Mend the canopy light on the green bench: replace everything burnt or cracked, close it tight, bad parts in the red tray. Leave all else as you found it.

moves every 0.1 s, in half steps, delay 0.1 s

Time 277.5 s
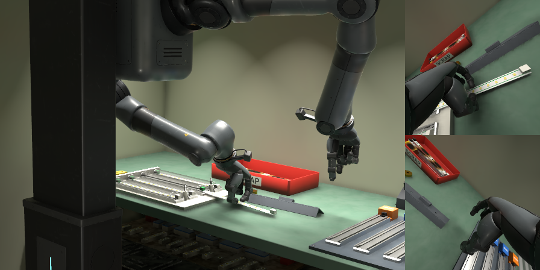C510 R590589624500600500552501586046t517504622i527589624m506544575r487540566e571484534 L527619653498600497450496413004t518470608i525443609m506455565r487458558e435550670

L457504539501500504500
L457504539e464490528
L461506535502498502500e469490524
L475506523t500495498i500503499
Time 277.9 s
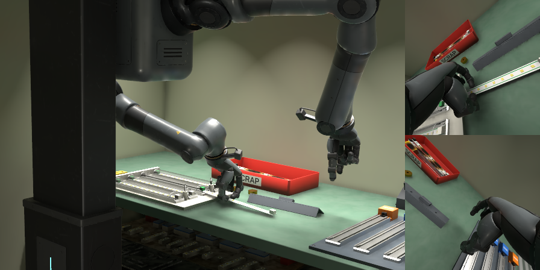C510 R590589624500600500552500586046t517504622i527589624m506544575r487540566e571484534 L520618659496600498450496413005t518470608i525442608m506455565r487458558e428548674

hold
hold
hold
Lt500496499
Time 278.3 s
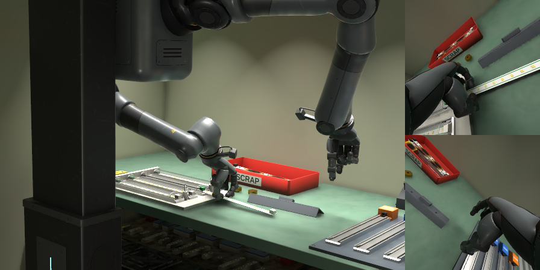C510 R590589624500600500552500586046t517504622i527589624m506544575r487540566e571484534 L517618662495600499451497413005t518470607i525442608m506455565r487458558e426548676

Lt500499500i500501500
Lt500501500i500499500
Lt500502500
Lt500503500i500498500
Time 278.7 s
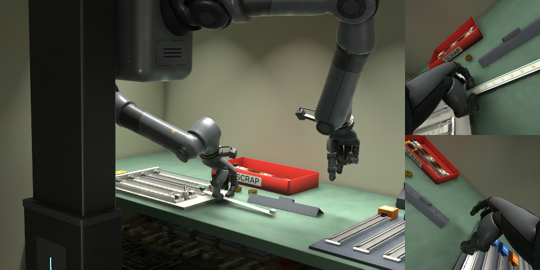C510 R590589624500600500552500586046t517504622i527589624m506544575r487540566e571484534 L517618662495600499451497413006t518471607i525442608m506455565r487458558e426548676

L498504502t500503500i500497500
Lt500506500i501492500m500500502r500500501
Li501491500m500501505r500501505
Lt500502500m500500506
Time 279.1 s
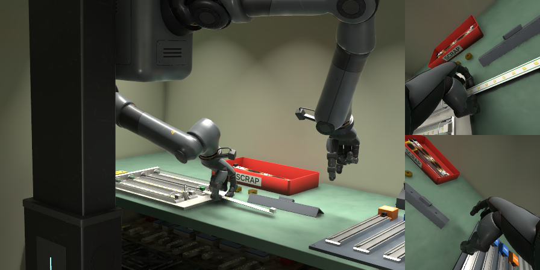C510 R590589624500600500552501586046t517504622i527589624m506544575r487540566e571484534 L516619662495600499451497413012t518475607i525438608m506455565r487458558e426548676

Lm500500506r500501505
L500498500t500498500m500500505r500501504
L500490500
L500480500r500500502
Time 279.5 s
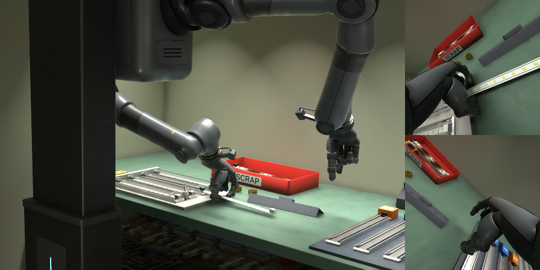C510 R590589624500600500552501586046t517504622i527589624m506544575r487540566e571484534 L516619662495600499451497413017t518477607i526431608m506456573r487460564e426548676

L500470500
L500464502
L500460502
L502462498
